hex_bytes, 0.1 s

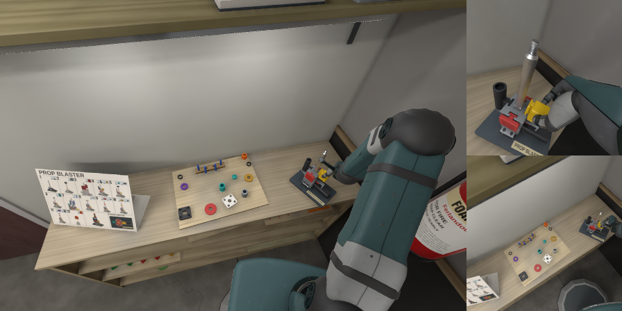R 427 777 515, -23 94 24, 80 4 60, 12, tips 15 28 124, 16 65 125, 7 45 62. Base. Head 11 51. Camera 927, 0 78 63, 100 0 0

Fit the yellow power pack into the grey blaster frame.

7DB803868800800800FFF8157FE7FF800800800800800800800800800800800
